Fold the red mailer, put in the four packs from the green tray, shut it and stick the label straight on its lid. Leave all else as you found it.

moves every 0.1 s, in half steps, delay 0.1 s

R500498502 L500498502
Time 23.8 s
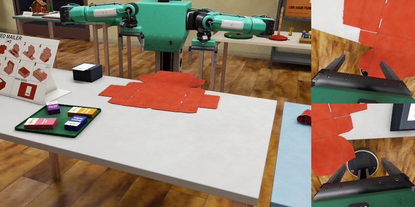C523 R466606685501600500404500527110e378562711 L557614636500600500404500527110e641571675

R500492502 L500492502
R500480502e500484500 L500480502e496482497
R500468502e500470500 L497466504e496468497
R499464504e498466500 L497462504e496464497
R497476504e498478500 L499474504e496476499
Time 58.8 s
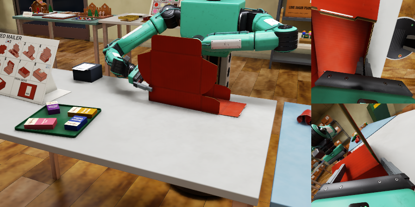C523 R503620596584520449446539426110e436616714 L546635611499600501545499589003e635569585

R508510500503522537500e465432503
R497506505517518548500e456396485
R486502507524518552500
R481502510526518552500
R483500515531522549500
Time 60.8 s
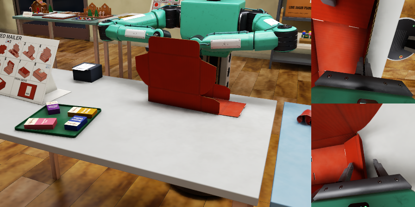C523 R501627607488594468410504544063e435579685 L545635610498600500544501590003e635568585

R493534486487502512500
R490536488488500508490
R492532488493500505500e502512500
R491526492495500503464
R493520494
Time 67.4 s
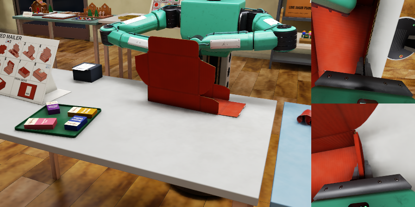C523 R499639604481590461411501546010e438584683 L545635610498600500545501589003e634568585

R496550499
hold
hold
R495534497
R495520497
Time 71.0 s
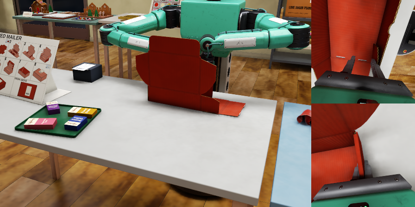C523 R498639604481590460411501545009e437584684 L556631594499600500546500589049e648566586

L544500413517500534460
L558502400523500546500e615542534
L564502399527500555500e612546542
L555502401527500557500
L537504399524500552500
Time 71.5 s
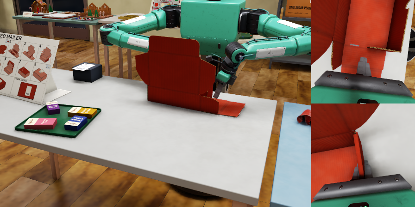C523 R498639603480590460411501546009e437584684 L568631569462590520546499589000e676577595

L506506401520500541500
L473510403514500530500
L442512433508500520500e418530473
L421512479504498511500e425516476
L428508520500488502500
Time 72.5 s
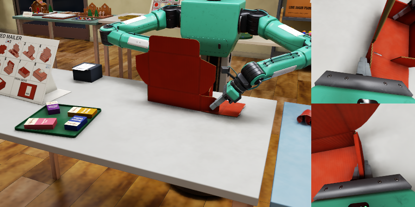C523 R498639603480589460411501546009e437584684 L558635556434574512517500599000e675583595

L498490540502438488500e512458500
L492490537505438487500e484462489
L487492534507436485500e465476481
L482492529507434485500
L476490528507434485500
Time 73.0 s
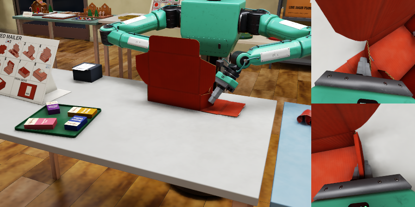C523 R498639603480590460411501546009e437584684 L558633566446582478461499592000e677574595

L464488527509436488500
L452492523510440490500
L443494511508450491500
L441496498507460493500
L446496487505470497500e417494487
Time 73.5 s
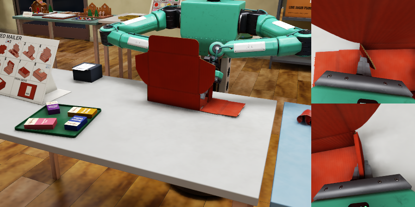C523 R498639603480590460411501547009e437585683 L546632571474589462417500556000e650574587

L456496485504480499500e436496493
L477496491
L502498500500498500500
L533496509
L560490515502500502500
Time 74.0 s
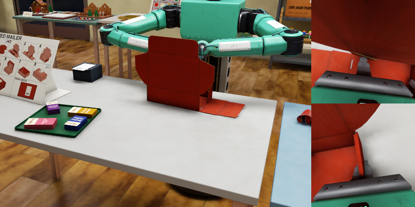C523 R498639603480590461412501547009e437584683 L539631569480590461411500545000e643573586

L591482515512504509500
L609480506525508517500
L612476491541514529500e657502549
L607474477553518538500
L606472469557518540500
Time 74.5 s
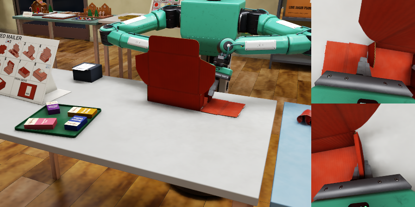C523 R498639603480589460411501546009e437584683 L561627570468592478415482549000e672573592

L607476467555516540500
R500500502496500499500 L611484466550512535500
R500500502496500497500 L610496470543508529500
R500498502493500493500 L595512477534506523500e533518529
R498498502492502490500 L569528484525504517500e512516513
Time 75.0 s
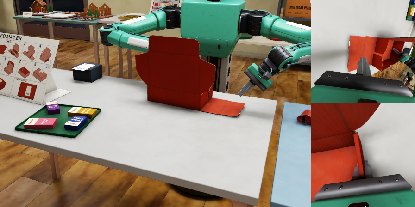C523 R498639603481590460411502546009e436585685 L593623560438574526436433537000e698580608

R498498502492502488500 L532546494514502509500
R500500502494500491500 L504556503507500504500
R500498500493500493500 L493550507
R500498500495500495500 L493534507
L495516505
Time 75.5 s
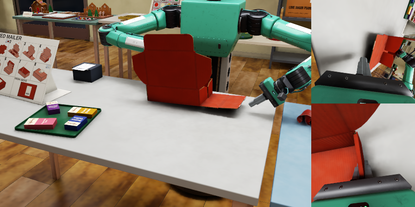C523 R498639603488589456412512546009e435586689 L598635559433566534441425530000e697584609

R500500502
L500498502
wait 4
L497496504
hold
hold
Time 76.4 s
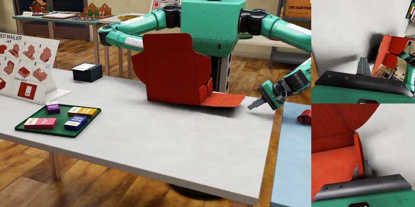C523 R498639603489589455412512546009e435586689 L598636560434567534441425530000e697584609

hold
L466498515
L435494529
L430480534
L447460528498500500510e483488484
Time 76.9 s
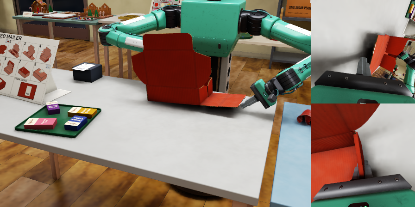C523 R498639603489589456412512546009e435586689 L588635564434567534441425530000e694585606

R500498502499500504500 L456448526498500500507e485480485
R504498499499498506500 L451444529500502500520
R505498497501498506500 L447452530
R507498497500498508500 L442460533502500500526
R509498498499498504500 L435472536
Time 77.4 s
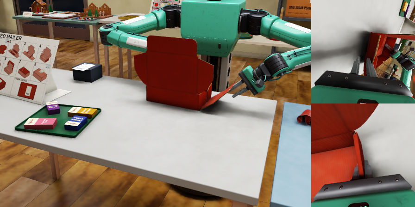C523 R497639604480590460412502547009e437585685 L577622570434567534440426531033e690581603

R507498497497498504500 L433482537500500500512
L438486532496500497500
L447492530495500493510e460490475
L454498525493500493500e466486479
L459502522490500490507
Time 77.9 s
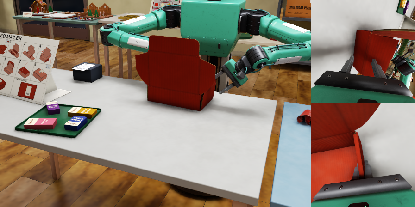C523 R498639603480589460411501546009e437585684 L562620578437571532437429533055e682580598

L466506517482500486500
L472510515477500483504
L477514514473498480500
L481514510472498478505
L486514507470496477500
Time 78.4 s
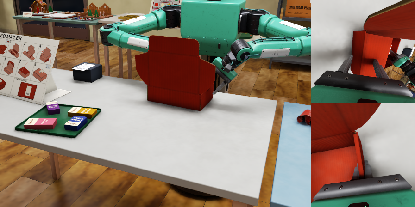C523 R498639603480589460411501546009e437585684 L555623580449584516427447544069e674574593

L491516504468494477500
L495516505468494475500
L497514504469492473500e455468482
L498516500468492475500
L499518496468490477490
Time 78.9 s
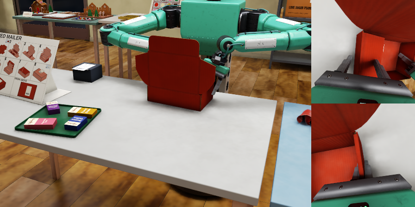C523 R498639603480590460411501546009e437585684 L554627581468594488416478550070e664567590

L500520492467490481500
L499520487466490485485
L501522486470490488500
L503524486476490487478
L502524488481488484500
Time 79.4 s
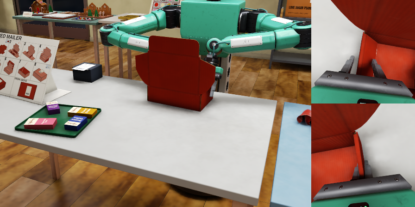C523 R498639603480590460411501546009e437585683 L553631578481591463411500546048e655565587

L500522492485488483489
L497514495490494490500
L499508496495498495462
L503506495
L506506493500500500500
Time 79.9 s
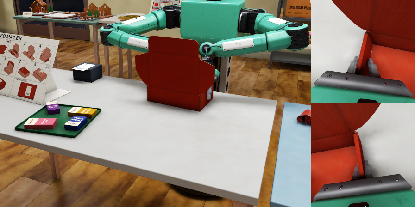C523 R498639603480590461412501547009e437585684 L553635577490588453409511540031e648566586

L507508493504502503500e512502502
L507508495505504505500e518502502
L505508497507506507500
L502508498507506507500
L502508498505504503500
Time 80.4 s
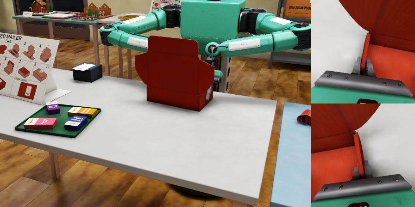C523 R498639604480590461412500547009e437584684 L554634576479588458411500546009e656567587

hold
hold
L500512500502500498497
L500516500
L500526500
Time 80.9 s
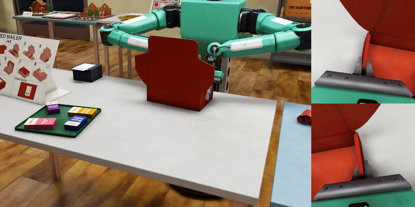C523 R498639604480590461412501547009e437585684 L554635576478589459411500546009e656567588

L500536500502498498507
L500544500502498498507
L500538500
L502536500
L502538500500500500500
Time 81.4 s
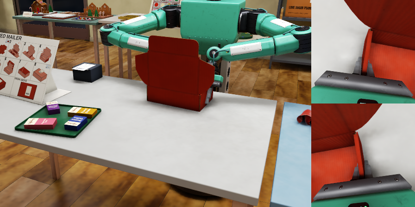C523 R498639604480590461412501547009e437584684 L554639576479589460411500546010e655570587

L500544500
L500546498
L500546498495500503507
L501542496e494518501
L501532496
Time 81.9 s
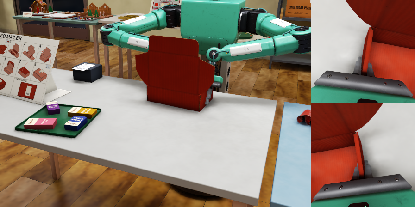C523 R498639604480590461412501547009e438585683 L554640576480590462411500546010e655570587

L501518496
L501504496
L499494496
L498492498493500503500
hold
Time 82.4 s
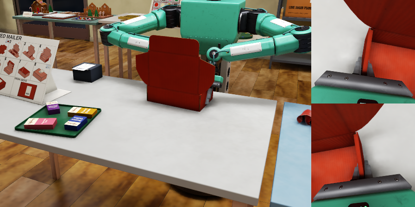C523 R498639603479589460412501547009e437584684 L554640576480590461411500546010e655570587

hold
hold
R504502503500498500500
B506501504
B516504511
B527506519
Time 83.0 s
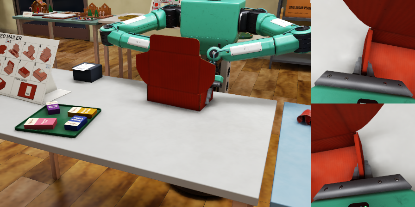C523 R498639603479589459412501547009e437584682 L554639575480589460411500546010e655570587

R503502495 B537509525
L501500496 B545511530
B551512534
B553513536
B553513537
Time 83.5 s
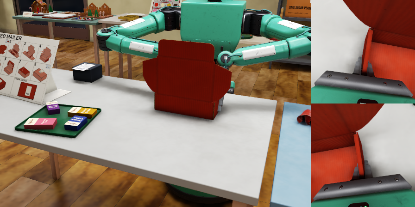C523 R508639570484589458407501537009e440584639 L567639549484589458407500536009e668570571

B551513535
B546511532
B538509526
B529507520
B518504513
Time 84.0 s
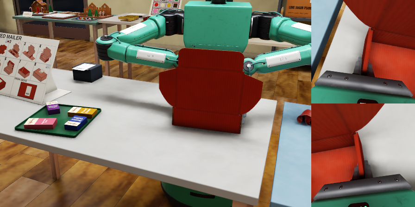C523 R522639540488589457404500527009e446584606 L583640525489590457403500526009e679569559

B508502505
hold
hold
hold
hold
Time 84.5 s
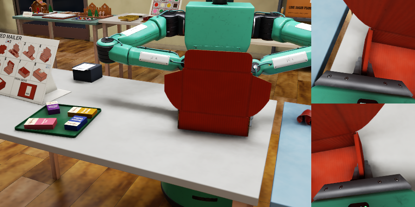C523 R525639535489589455403501525009e448584598 L586639521490589456403500524009e682569557

R500500500500500500500 L500500500500500500500
hold
Re502498500 Le496498499
Re502494500 Le496494499
Re504490501 L500500502e494490499
